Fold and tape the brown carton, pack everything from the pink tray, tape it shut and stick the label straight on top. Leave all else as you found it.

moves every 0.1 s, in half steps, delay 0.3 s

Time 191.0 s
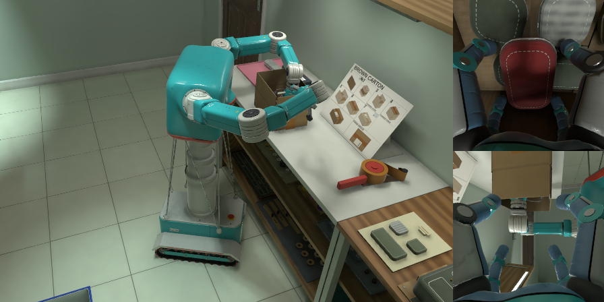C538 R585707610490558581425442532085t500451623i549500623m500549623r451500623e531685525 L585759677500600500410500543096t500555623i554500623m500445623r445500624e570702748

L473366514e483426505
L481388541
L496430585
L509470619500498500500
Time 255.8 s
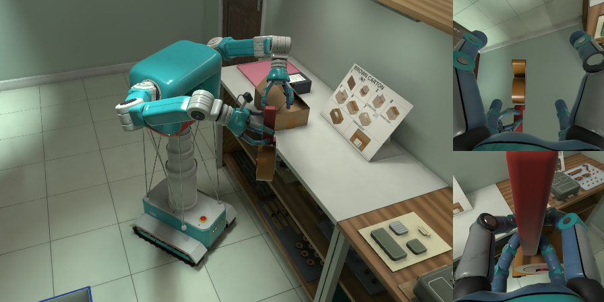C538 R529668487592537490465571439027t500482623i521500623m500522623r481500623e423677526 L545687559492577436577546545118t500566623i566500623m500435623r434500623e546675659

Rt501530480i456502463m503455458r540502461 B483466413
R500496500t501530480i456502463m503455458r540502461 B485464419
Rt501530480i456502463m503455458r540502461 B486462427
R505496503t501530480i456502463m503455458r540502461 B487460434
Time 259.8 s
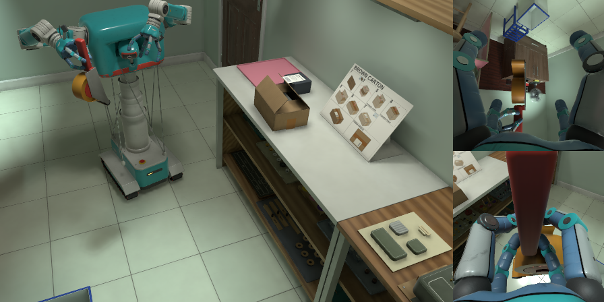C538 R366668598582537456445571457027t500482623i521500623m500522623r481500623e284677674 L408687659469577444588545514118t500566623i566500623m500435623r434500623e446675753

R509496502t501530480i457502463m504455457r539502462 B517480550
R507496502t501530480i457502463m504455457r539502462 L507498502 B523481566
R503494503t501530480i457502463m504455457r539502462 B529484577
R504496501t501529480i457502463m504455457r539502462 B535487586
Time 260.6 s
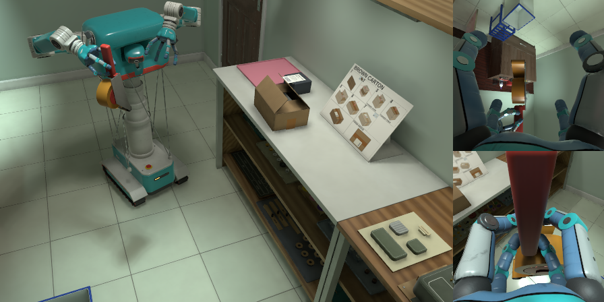C538 R413668585588537471453571448027t500482623i521500623m500522623r481500622e316677645 L443687652479577439584545529118t500566623i566500623m500435623r434500623e464675751

R506496507500498500500t501529481i457502463m504455457r539502462 B551506599
Rt501529481i457502463m504455457r539502462 B553510588
Rt501529481i457502463m504455457r539502462 B553513574
R498494501t501529481i457502463m504455457r539502462 L499498502 B552515557
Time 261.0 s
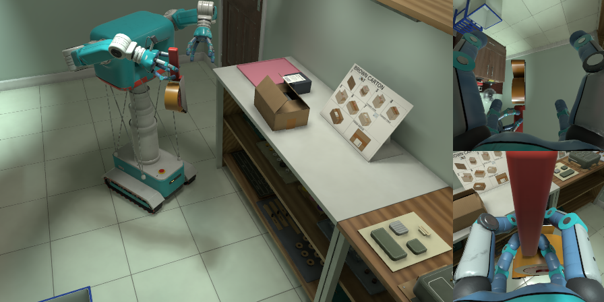C538 R488668591593537502473572436027t500482623i521500623m500522623r481500622e369677620 L495687665500577436571545554118t500566623i566500623m500435623r434500623e482675762

Rt501529481i457502464m504455457r539502463 B549517545
R491494498t501529481i457502464m504455457r539502463 B546519540
Rt501529481i457502464m504455457r539502463 L496496501 B542521534
R496494501t501529481i457502464m504455457r539502463 B537523528
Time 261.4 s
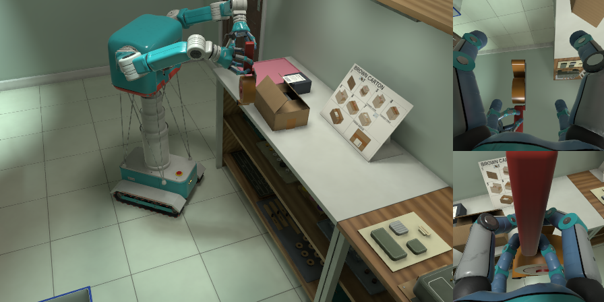C538 R540668608591536522488572431027t500482623i521500623m500522623r481500622e426677609 L530687681514577437557545568118t500566623i566500623m500435623r434500623e497675777

R496494499t502529481i457502464m504455457r539502463 B530524520
R491492498499502498500t502529481i457503464m504455457r539502463 B524526510
Rt502529481i457503464m504455457r539502463 B517527500
R491492498t502529481i457503464m504455457r539502463 B509528490
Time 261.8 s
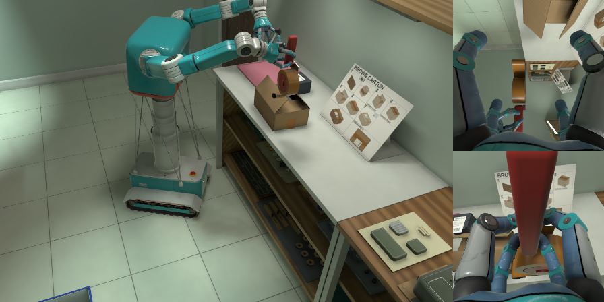C538 R577669626586537536498572430027t500482623i521500623m500522623r481500622e463677610 L556688697523577440546546576118t500566623i566500623m500435623r434500623e508675786

Rt502529481i457503464m504455457r539502463 L493496498
Rt502529481i457503464m504455457r539502463
Rt502529481i457503464m504455457r539502463
Rt502529481i457503464m504455457r539502463
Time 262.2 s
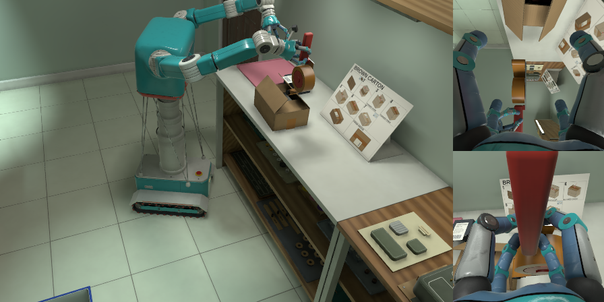C538 R583668628586536537500572430027t500482623i521500623m500522623r481500622e470677609 L561688699524577441544546577118t500566623i566500623m500435623r434500623e512675787

Rt502529481i457503463m504455457r539502463
Rt502529482i457503464m504455457r539503463 L498496501
Rt502529482i457503464m504455457r539503463
Rt502529481i457503464m504455457r539503463
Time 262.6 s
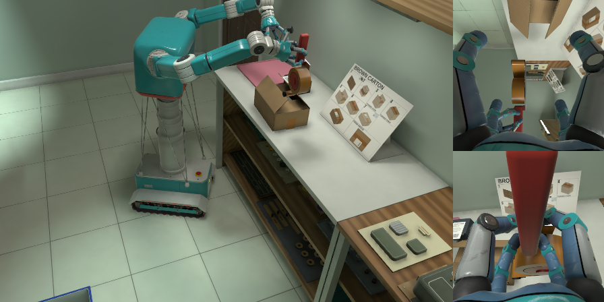C538 R581668626586536535499572430027t500482623i521500623m500522623r481500622e468677609 L561688697524577440545545577118t500566623i566500623m500435623r434500623e513675785

Rt502529481i457503464m504455457r539503463
Rt502529481i457503464m504455457r539503463
R496498501t502529481i457503464m504455457r539503463 L496500501 B500500500
R496508501t502529481i457503464m505455457r539503463e506522498 L496510501e507528494
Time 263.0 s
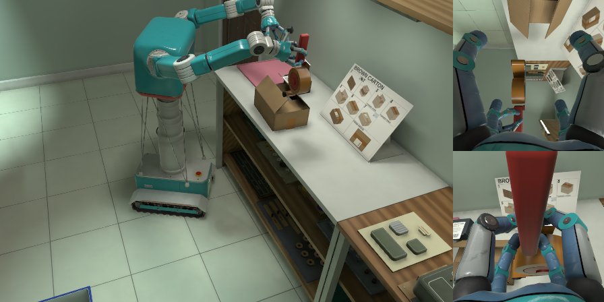C538 R581668626586536535499572430027t500482623i521500623m500522623r481500622e468677609 L560687697524577440545545577118t500566623i566500623m500435623r434500623e513675785

R500526500t502529481i457503464m505455457r539503463e510546497 L502528501e512556490
R501540502t502529481i457503464m505455457r539503463e514560498 L498542501e514572490
R499544504500500500500t502529481i457503464m505455457r539503463e513564496 L497548503500500500500e515574495
R499552502t502529481i457503464m505455457r539503463e510566493 L497554503e515576495
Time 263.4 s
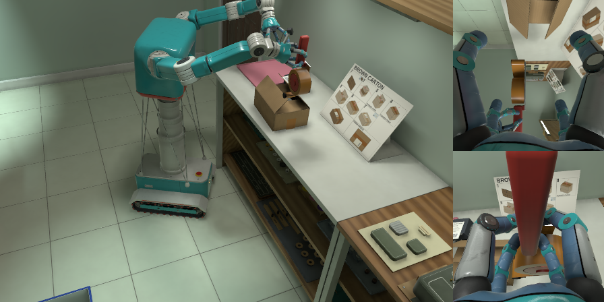C538 R582673625586536535498572430027t500482623i521500623m500522623r481500622e469683608 L561692696523577440546546576118t500566623i566500623m500435623r434500623e515681784

R498548501t502529482i457503464m505455457r539503464e507562494 L498548501e513570494
R496542499t502529482i457503464m505455457r539503464e507558494 L498544499500500500500e510564493
R494538500t502529482i457503464m505455457r539503464e507556494 L496542499e510560493
R493534498t502529482i457503464m505455457r539503464e505552494 L495540497e508556491
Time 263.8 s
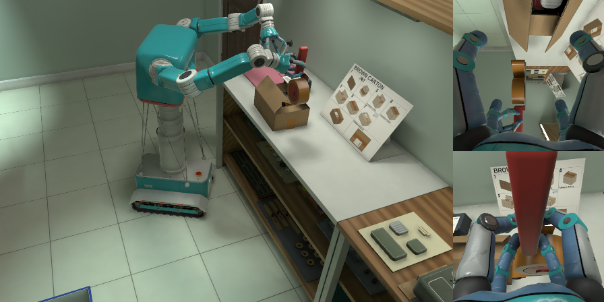C538 R582684626586537535498572430027t500482623i521500623m500522623r481500622e471697607 L561703697523577441545546577118t500566623i566500623m500435623r434500623e517698784

R496532499t502529482i457503464m505455457r539503464e507552496 L495534497e508554491
R494522500t502529482i457503464m505455457r539503464e510548499 L496524499e507548489
Rt502529482i457503464m505455457r539503464e509534502 L494508502e505534488
R494492502499500498500t502529482i457503464m505455457r539503464 L494498502
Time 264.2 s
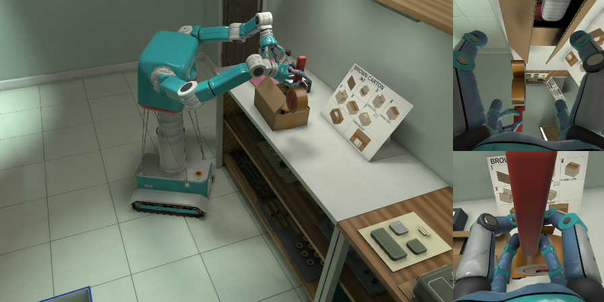C538 R582693626586537535498572430027t500481623i521500623m500522623r481500622e472709606 L561712697523577441545546577118t500566623i566500623m500435623r434500623e519710782

Rt502529482i457503464m505455457r539503464
Rt502529482i457503464m505455457r539503464
Rt502529482i457503464m505455457r539503464
Rt502529482i457503464m505455457r539503464
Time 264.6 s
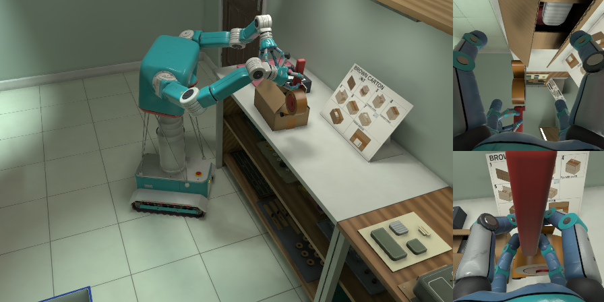C538 R581694626586536535499572430027t500481623i521500623m500522623r481500622e473713606 L560713697524577440545546577118t500566623i566500623m500435623r434500623e519714781

R507504502t502529482i457503464m505455457r539503464 L502500501
R522516504498502501500t502529482i457503464m505455457r539503464 L514504504499502498500
R542532506t502529482i457503464m505455457r539503464 L523510506
R552538512498502499500t502529481i457503464m505455457r539503464 L523510506500502500500
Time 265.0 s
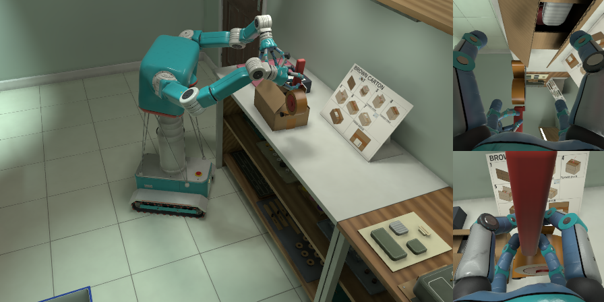C538 R583695626586536535498572430027t500481623i521500623m500522623r481500622e474713606 L561714697524577440545546577118t500566623i566500623m500435623r434500623e519714781

R545546518498504499500t502529482i457503464m505455457r539503464 L520508504
R531552526498504499500t502529482i457503464m505455457r539503464 L520508504499502498500
R513548529t502529482i457503464m505455457r539503464 L521510506
R499534525t502529482i457503464m505455457r539503464 L523510506500502500500
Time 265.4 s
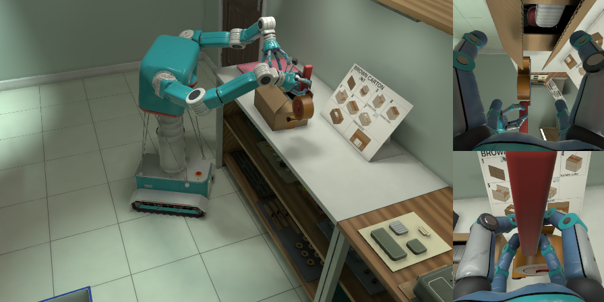C538 R592704628587537533497571429027t500481623i521500623m500522623r481500622e481717610 L566716698523577440546546576118t500566623i566500623m500435623r434500623e519715780

R492514515t502529482i457503464m505455457r538503464 L514504504
R493502506498500501500t502529482i457503464m505455457r538503464 L502498501
Rt502529482i457503464m505455457r538503464
Rt502529482i457503464m505455457r538503464
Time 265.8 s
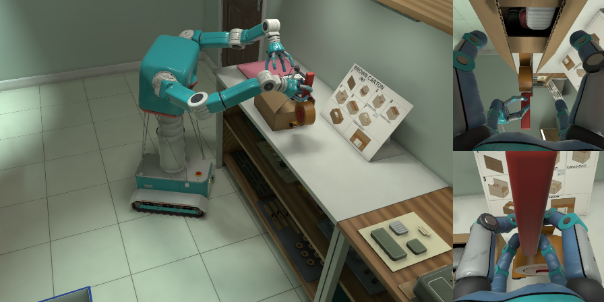C538 R594713633587537532497570429027t500481623i521500623m500522623r480500622e480720609 L571719699522577440548546575118t500566623i566500623m500435623r434500623e519714779

Rt502529482i457503464m505455457r538503464
Rt502529482i457503464m505455457r538503464
R496494501t502529481i457503464m505455456r538503464 L498500501t500498500i499500500m500501500r501500500
Rt502529481i457503464m505455456r538503464 L500514500500502500500t500493501i490500502m500510502r511500502
Rt502529481i457503464m505455456r538503464 L499530498t500497500i497500500m500503500r503500500
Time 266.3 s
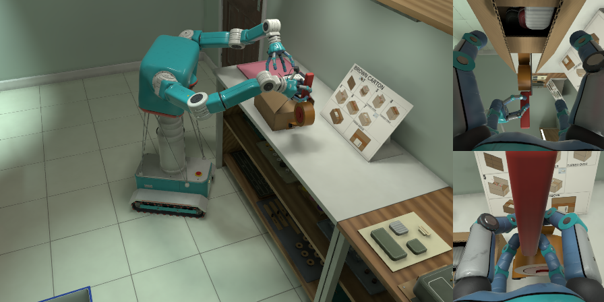C538 R594713633587537532496570429027t500481623i521500623m500522623r480500622e480720609 L571719699522576440548546575118t500566623i566500623m500435623r434500623e519714779

Rt502529481i457503464m505455456r538503464 L499542498t500492501i488500502m500511502r512500502
Rt502529481i457503464m505455456r538503464 L499550498499502498500t500502499i502500499m500498499r498500499
Rt502529482i457503465m505455457r538503465 L498552501m500497499r497500499
Rt502529482i457503465m505455457r538503465 L499556502t500504499i506500498
